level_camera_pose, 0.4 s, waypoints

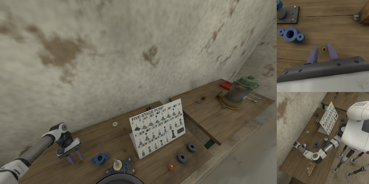R -378 686 191, 38 82 -44, -76 -1 -66, 32. Base. Camera 736, 0 61 79, 100 0 0
R406671298538582456424499434032 B500500500

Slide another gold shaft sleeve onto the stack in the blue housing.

R406679298537582456424499434032
